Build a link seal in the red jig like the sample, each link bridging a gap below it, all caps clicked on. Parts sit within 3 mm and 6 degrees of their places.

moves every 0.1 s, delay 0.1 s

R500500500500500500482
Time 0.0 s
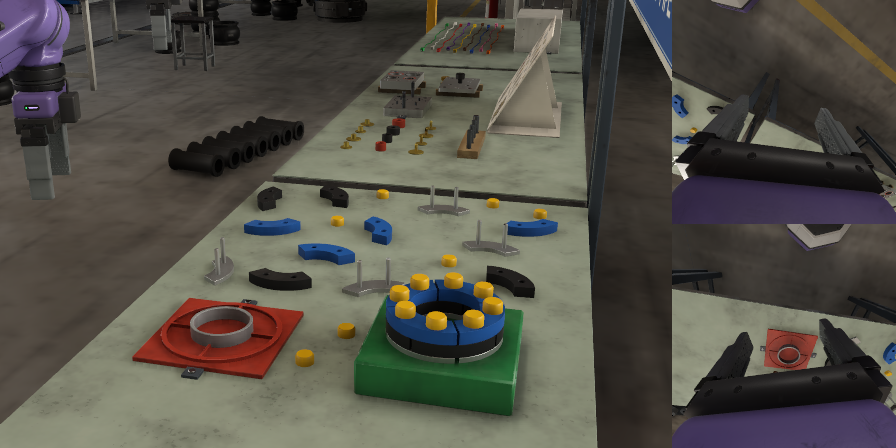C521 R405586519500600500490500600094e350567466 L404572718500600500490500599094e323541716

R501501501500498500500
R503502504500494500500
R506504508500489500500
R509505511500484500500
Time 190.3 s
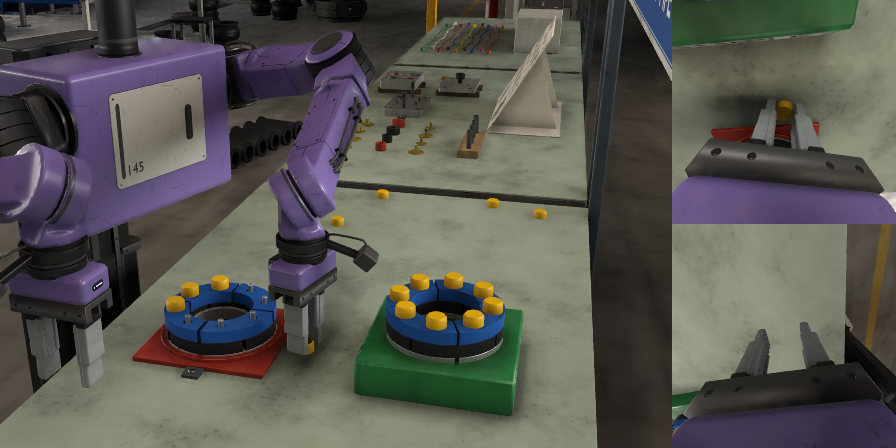C521 R428619450500600500405500532044e347574468 L490637502500600500451500413024e502557582

L472457504
L456462506
L443473508
L435486509
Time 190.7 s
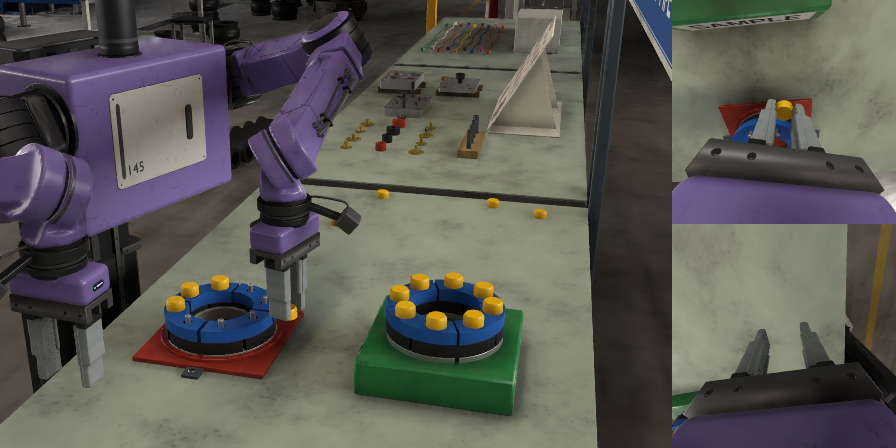C521 R428619451500600500405500532044e347574468 L481623503500600499451500413024e499548583

L432496509
L436503509
L443509508
L459512506
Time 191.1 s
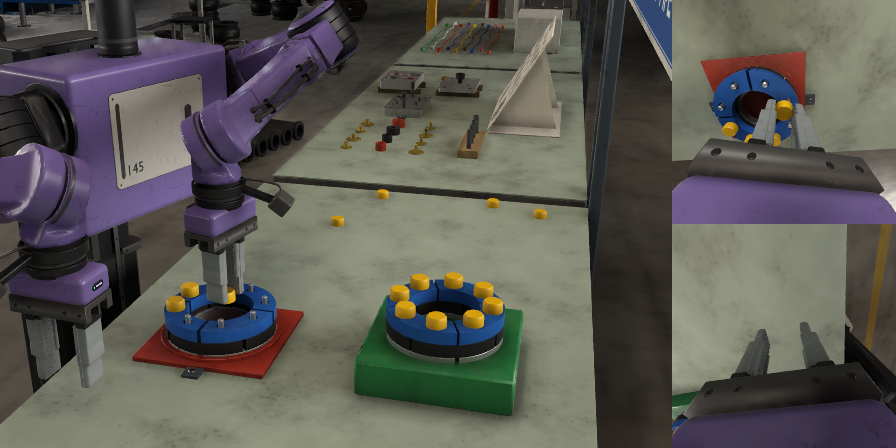C521 R428619450500600500405500532044e347574468 L461621505501600500451500413024e495546580

L476514504
L490510502
L497506501
hold
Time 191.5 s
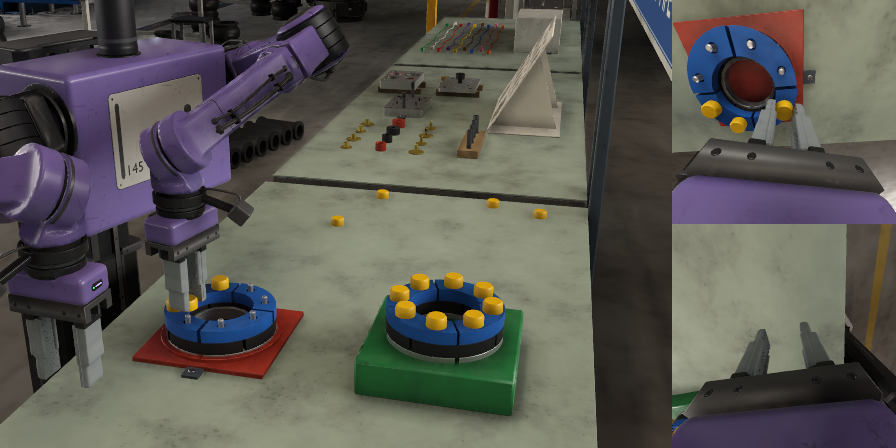C521 R428619450500600500405500532044e347574468 L450625507500600500451500413024e492548577

hold
hold
L500500500
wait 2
L500502500
L500504499
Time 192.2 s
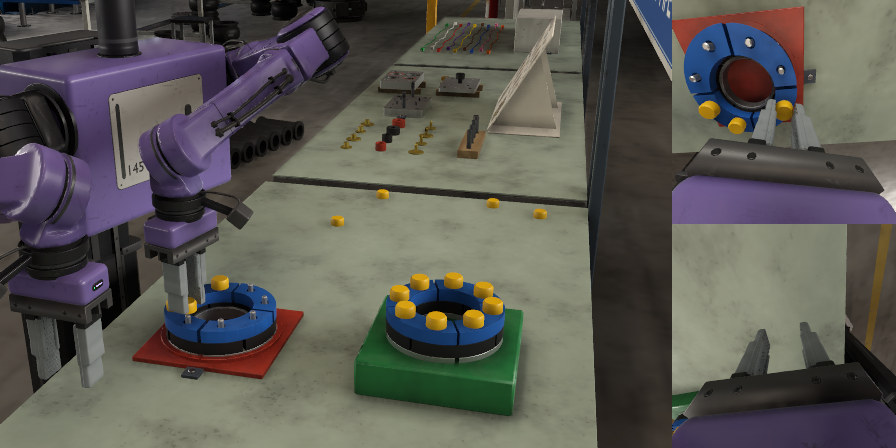C521 R428619450500600500405500532044e347574468 L450626507500600500451500413024e492548577

L500507499
L500508500
L500509500
L500509501
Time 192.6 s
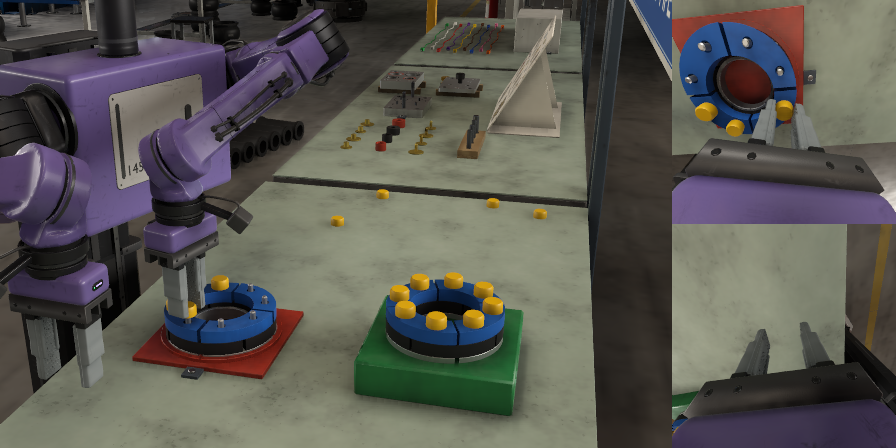C521 R428619450500600500405500532044e347574468 L450628507500600500451500413024e492549576

L500510500
L500513500
L500511499
L500511500
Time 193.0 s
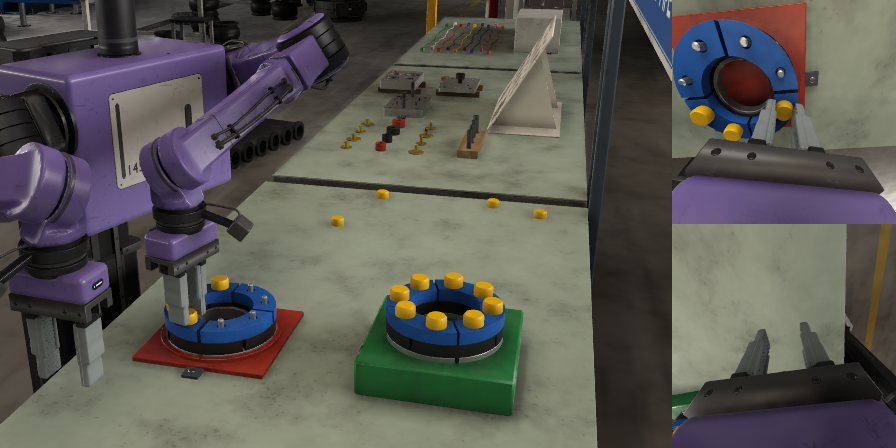C521 R428619451500600500405500532044e347574468 L450630507500600500451500413024e492550576

hold
hold
hold
L500507500
L500503500e497498498
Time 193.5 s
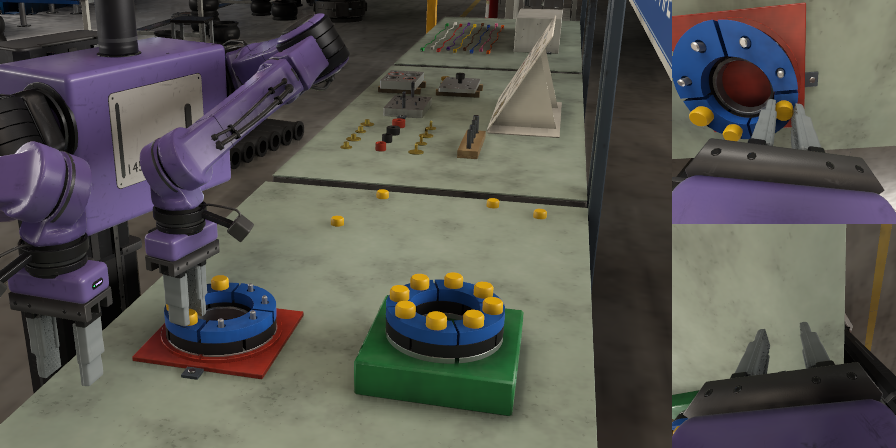C521 R428619451500600500405500532044e347574468 L450630507500600499451499413024e492550576

L500501500
L500500500501501500510
hold
hold
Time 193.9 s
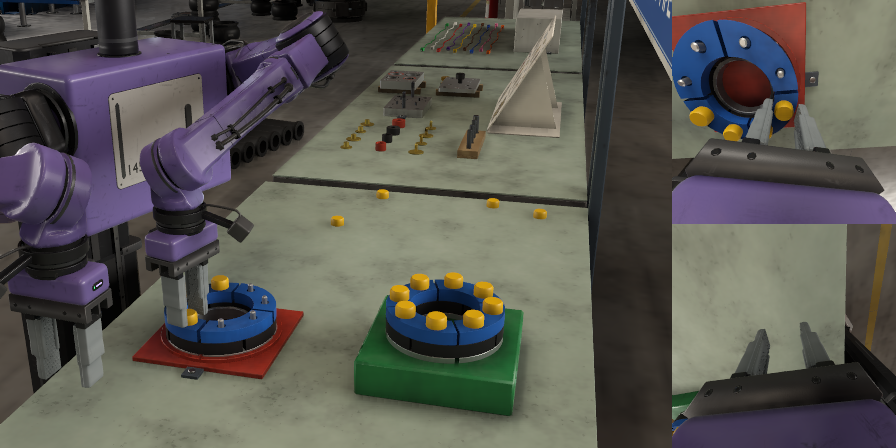C521 R428619450500600500405500532044e347574468 L450630507500600500450500413034e491549575

L500499500
hold
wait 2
L500491500
L501483502
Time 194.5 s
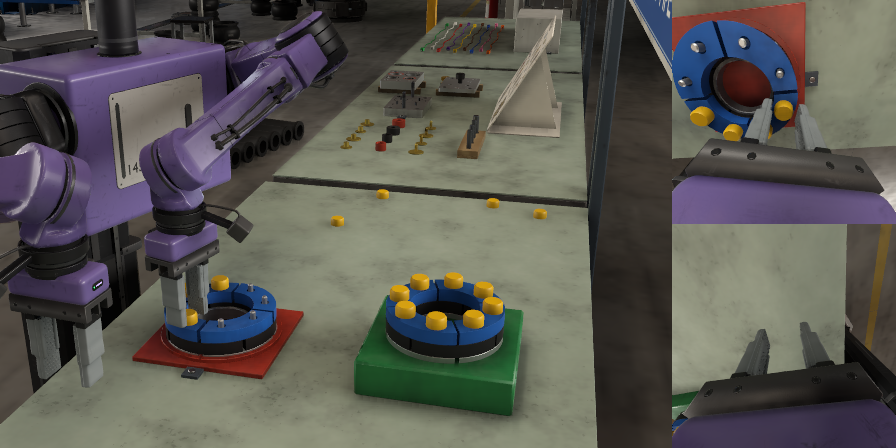C521 R428619450500600500405500532044e347574468 L450630507500600500450500413034e491549575

L506479509
L513481520500500500511
L523486535
L531490547
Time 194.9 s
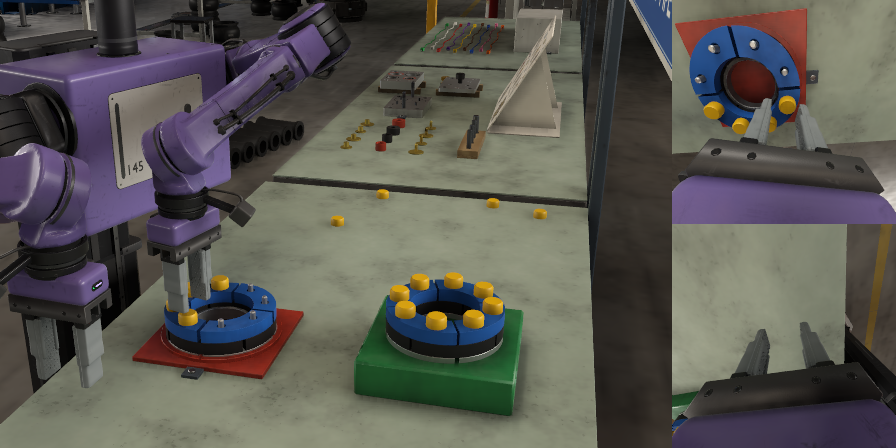C521 R428619450500600500405500532044e347574468 L453624510500600500450500413045e496545581

L536494555
L538496559
L538498561
L538499561
